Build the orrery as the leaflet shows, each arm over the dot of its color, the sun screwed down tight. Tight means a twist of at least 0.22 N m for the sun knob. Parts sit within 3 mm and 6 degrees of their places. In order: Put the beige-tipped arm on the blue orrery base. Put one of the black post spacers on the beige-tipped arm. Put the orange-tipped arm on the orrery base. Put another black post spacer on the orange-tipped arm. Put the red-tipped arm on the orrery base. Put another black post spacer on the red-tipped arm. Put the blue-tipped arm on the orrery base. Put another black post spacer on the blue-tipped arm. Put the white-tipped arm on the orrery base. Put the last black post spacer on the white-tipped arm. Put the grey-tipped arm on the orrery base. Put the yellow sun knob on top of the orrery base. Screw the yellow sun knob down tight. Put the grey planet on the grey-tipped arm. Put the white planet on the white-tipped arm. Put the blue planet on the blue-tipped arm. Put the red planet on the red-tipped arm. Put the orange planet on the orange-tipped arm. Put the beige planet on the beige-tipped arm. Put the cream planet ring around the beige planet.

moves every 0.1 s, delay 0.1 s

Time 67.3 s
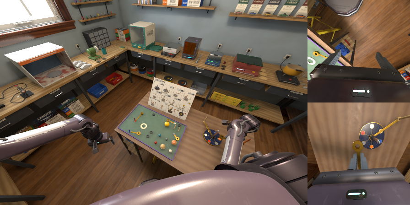C548 R622673319500600500534500594009e564628254 L415683313500600500403500474110e381570262

hold
hold
hold
hold
hold
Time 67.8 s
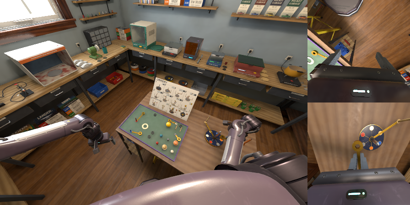C549 R624673318500600500534500594009e565627253 L416683312500600500403500474110e383570261

hold
hold
R505494503
R512491509
R520494517
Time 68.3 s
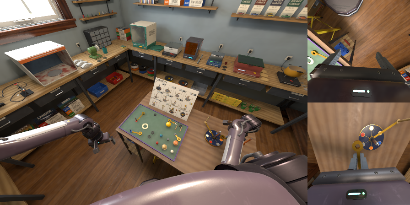C549 R626671320501600500534500594009e569627255 L417683312500600500403500474110e384570261

R526499524
R525507524
R520514519
R511515510
R504512503501499499500
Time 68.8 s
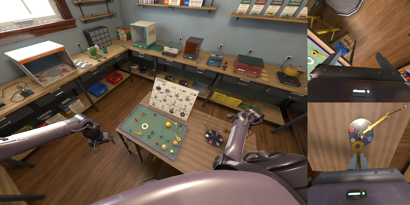C549 R638675331500600499534501594009e574622269 L417683312500600500403500474110e383570261

R500507499
hold
hold
hold
hold
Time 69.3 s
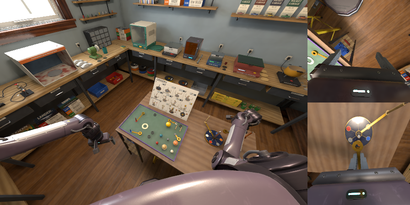C549 R638678332501600500534500594009e574622270 L417683312500600500403500474110e384570261

hold
hold
hold
hold
R493502502
R488504506500501501500
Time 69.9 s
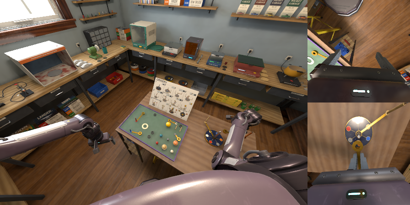C549 R637678332501600500534500594009e573622270 L417683312500600500403500474110e383570261

R489505506
R493505503
R496503501
hold
hold
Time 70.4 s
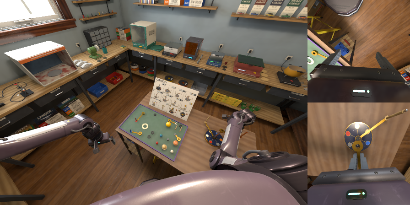C549 R634681334500600500534500594009e572622271 L417683312500600500403500474110e384570261

R499505499
R499510499
R499510499
R500508499
R500510498
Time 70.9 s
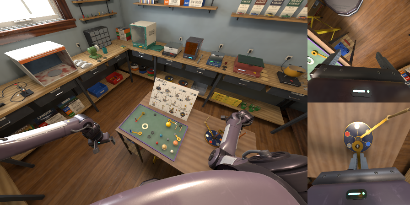C549 R634685334500600500534500594009e571622272 L417683312500600500403500474110e384570261

R499514498
R499517499
R499520499
R499522499
R499522499
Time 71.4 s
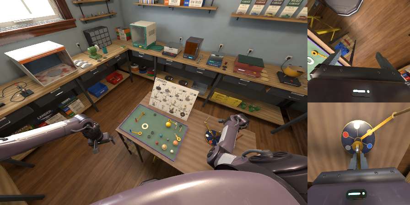C549 R634696334500600500535500594009e570621275 L417683312500600500403500474110e384570261

R499522499
R499521499
R499515499
R499509499
R499504499
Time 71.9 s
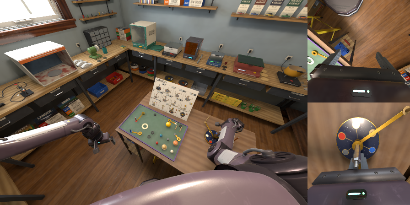C549 R634706334500600500534500594009e571619279 L417683312500600500403500474110e383570261

hold
hold
hold
R499500499500500500514
R499500499500500500512
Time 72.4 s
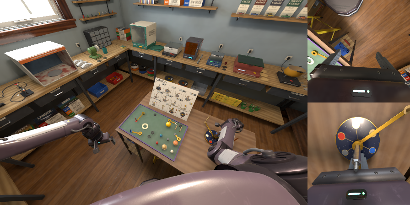C549 R634706335500600500534500594009e572619279 L417683312500600500403500474110e384570261

hold
hold
hold
hold
R500493498
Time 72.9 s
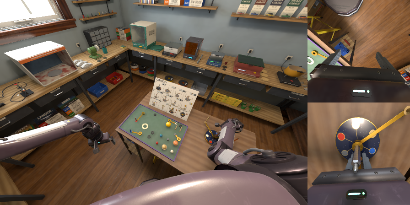C549 R634706334500600500534500594021e572619279 L417683312500600500403500474110e384570261

R500482498
R500469499
R499458499
R498454499501495499512
R498457498504486498500
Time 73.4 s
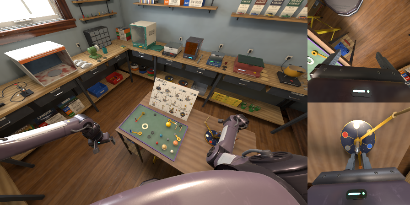C549 R634687334501600502529498596021e570622273 L417683312500600500403500474110e384570261

R497464498507477495500
R494470499509472492500
R489475499508469490500
R485478499506468489500
R481483499503468490500
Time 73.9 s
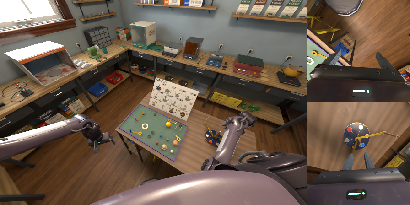C549 R629673335511598517478485597033e559627262 L417683312500600500403500474110e384570261

R478488499500467492500
R476492499496466493500
R475496500494467494500
R475500499493467494500
R475502499492467494500
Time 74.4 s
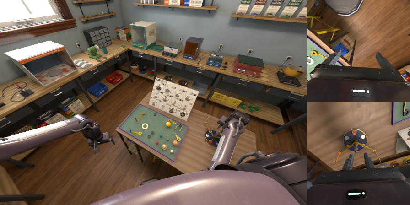C549 R616669335513598518423498564033e555629253 L417683312500600500403500474110e384570261

R476503500492468494500
R477503500491468493500
R477504501491468493500
R478504502491468493500
R478505503490468492500
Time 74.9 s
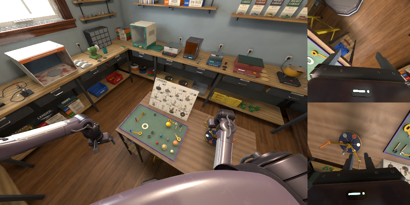C549 R603672336518598510402517506033e561628246 L417683312500600500403500474110e384570261

R479505504490468492500
R479506505490469493500
R479506507489469493500
R480506508488469493500
R481506509488469494500
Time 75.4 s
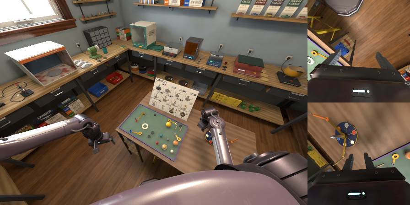C549 R592675340529596503421526445033e572626248 L417683312500600500403500474110e384570261

R482506509487469495500
R483506510487469496500
R483506511488469496500
R483507512489468496500
R483508513490468496500
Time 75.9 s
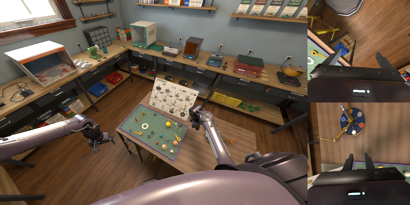C549 R582679346537593500470512405033e576624258 L417683312500600500403500474110e384570261

R484508514491467496500
R484508515494467497500
R484508516496467497500
R484509516498466497500
R484510517500466497500
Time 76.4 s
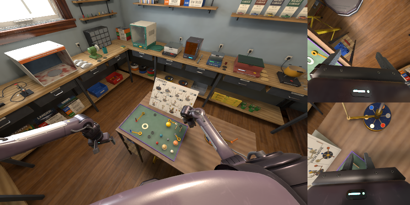C549 R573685355540590515534501406033e585619268 L417683312500600500403500474110e384570261

R484512517501466497500
R483514517502466498500
R484515516503467499500
R486516515503469499500
R488517512503477499500
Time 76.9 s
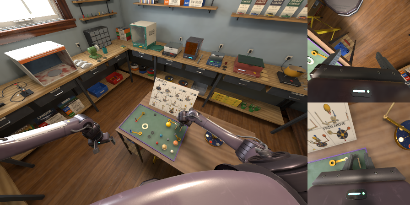C549 R564693364527588540583499445033e597606278 L417683312500600500403500474110e384570261

R491516508502489500500
R495511504501497501500
R497504501
R498501499
hold
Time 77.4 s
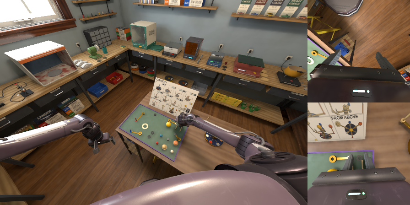C549 R562699367523587543588500453033e596606281 L417683312500600500403500474110e384570261

hold
hold
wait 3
R500509499
R500520498
R500523498
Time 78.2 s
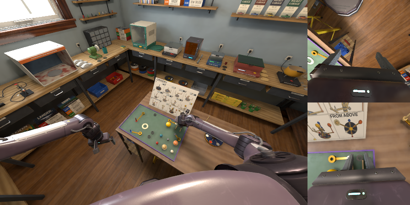C549 R562703367523587543588500453033e594607281 L417683312500600500403500474110e384570261

R500520499
R500515499
R499510499
R500504499
hold
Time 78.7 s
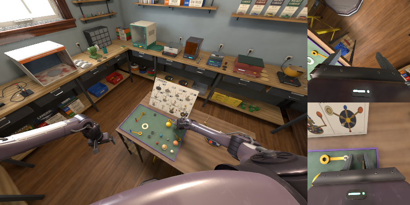C549 R562711367523587544588500453033e590609283 L417683312500600500403500474110e384570261

hold
R500499498500500500467
hold
R500499499
hold
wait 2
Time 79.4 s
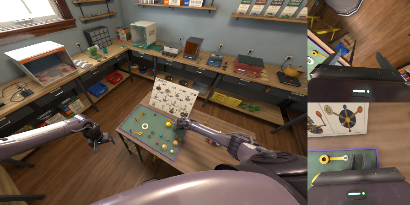C549 R562711367523587543588500453024e590609283 L417683312500600500403500474110e384570261

R500494499
R500484499
R508476495500502500500
R520473489500507500500
R530472484500511500500
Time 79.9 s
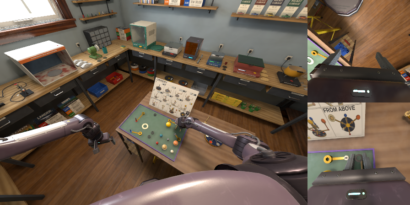C549 R566702364525587542586500449024e597606279 L417683312500600500403500474110e384570261

R536474481500514500500
R538476480500516500500
R539477480500516499500e514495481
R539477480500516499500
R539477479499517500500
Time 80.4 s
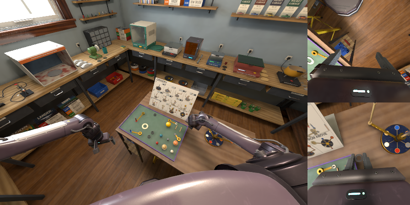C549 R586689354536587534568501427024e607600269 L417683312500600500403500474110e384570261

R539477479499517500500
R539478479500517499500
R539479478500517499500
R540481478499516500500
R539484478499514500500
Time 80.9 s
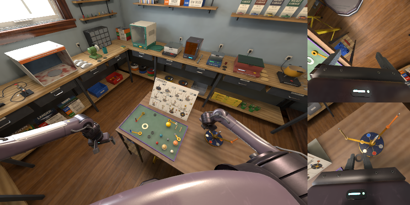C549 R610676342545587520540501408024e612598259 L417683312500600500403500474110e384570261

R536489479499513500500
R528496483500509500500
R518504489500505500500
R509506494
hold
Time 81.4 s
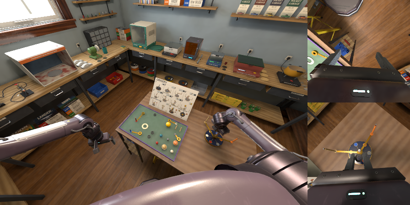C549 R621676336547587514529500404024e614595255 L416683312500600500403500474110e383570261

R500500498
hold
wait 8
R499499498
hold
hold
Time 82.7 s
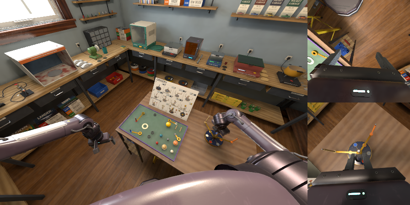C549 R621676336547587514529500404024e615595254 L417683312500600500403500474110e384570261

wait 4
R508501501
R516504504500500499500
R516508503
R511511502
R505511500
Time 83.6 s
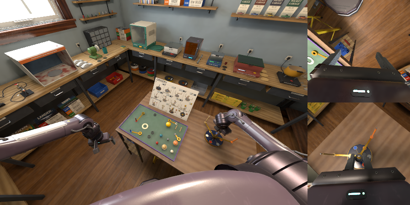C549 R627679338548587514529500404024e616593256 L417683312500600500403500474110e383570261

R500509499
R498507499
R498508499
R500512498
R500518498
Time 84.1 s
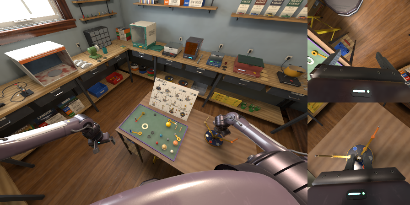C549 R628686338548587514529500404024e615594257 L417683312500600500403500474110e384570261

R499521499
R499522499
R499522499
R499521498
R499516498
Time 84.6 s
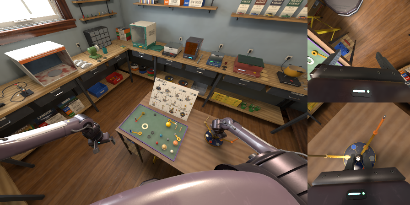C549 R628698338548587514529500404024e611598260 L417683312500600500403500474110e383570261

R499510499
R499504499
hold
hold
R499500498500500501514
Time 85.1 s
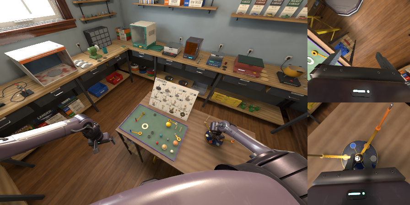C549 R628702338548587515529500404024e610600261 L417683312500600500403500474110e384570261

R499500498500500501513
hold
hold
hold
R500499499
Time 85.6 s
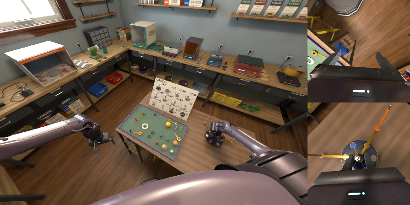C549 R627702338547587515529500404037e610600261 L417683312500600500403500474110e384570261

R500497499
R500487499
R500475499
R500462499e508491492
R499454498500500500505
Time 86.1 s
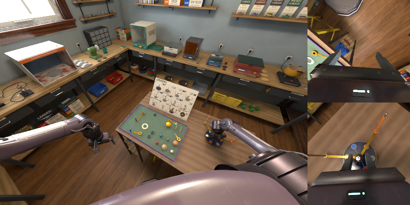C549 R627692338547587515529500404037e613596258 L417683312500600500403500474110e383570261

R493456498499502502500
R487464499498505506500
R480479500497508510500
R474493500496510513500
R470499500497510514500
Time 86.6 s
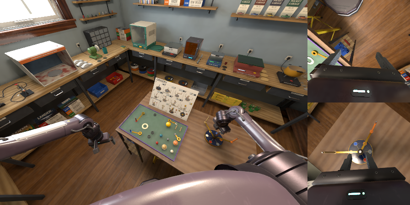C549 R619677338535593507519500402042e610601259 L417683312500600500403500474110e384570261

R471500500498510514500e487509520
R472501500498511515500e503490521
R473500499498511515500e509483519
R474500497499510514500e505489512
R474501498500509513500e501496507
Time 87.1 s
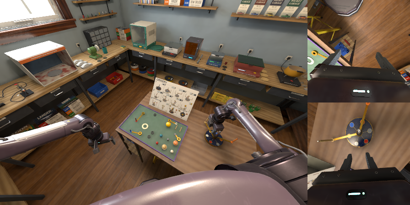C549 R603678338507600500498500400042e610599266 L417683312500600500403500474110e383570261

R477501499500506509500e501497506
R482500499500504505500e501496506
R490499499500502503500e500497504
hold
hold
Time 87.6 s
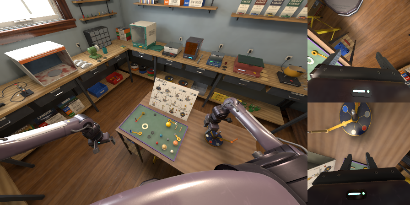C549 R597679339500600499492499400042e610597268 L417683312500600500403500474110e384570261

hold
B503502504
B511509518
B521518536
B530525550
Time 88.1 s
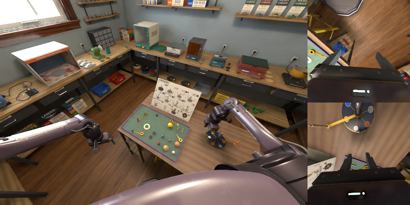C548 R595679340499600500492500400042e607597270 L415682313499600500403499474110e380570263

B534529557
B535530558
B531527552
R504499494501500500500 B522519538
B511510520
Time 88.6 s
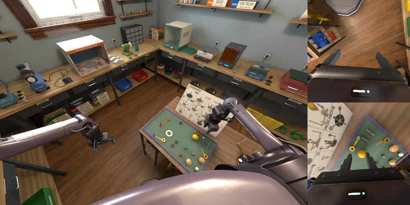C549 R598678337500600499492499400042e614597265 L418684310501600500403501474110e386570258

B505504510
B510504516
B522508532
B532513546
B538517554
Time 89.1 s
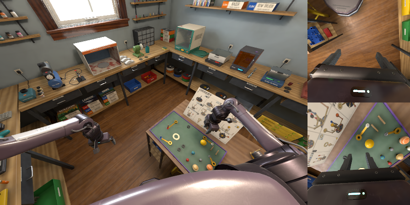C548 R595679340499600500492500400042e607597271 L415682314499600501403499474110e380570264

B539519556
B536517552
B529513542
B519508529
B508504513
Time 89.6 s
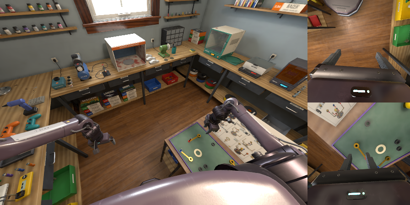C549 R598678337500600500493500400042e613597264 L418683311501600500403500474110e385570259

hold
R502500499
hold
hold
hold
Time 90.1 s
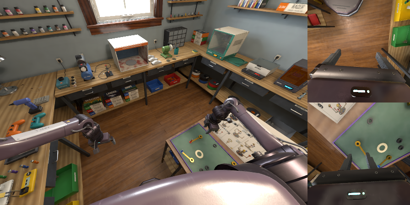C549 R596679339500600500492500400042e610597268 L416683312500600500403500474110e383570261

hold
hold
hold
hold
R501507498e500498504
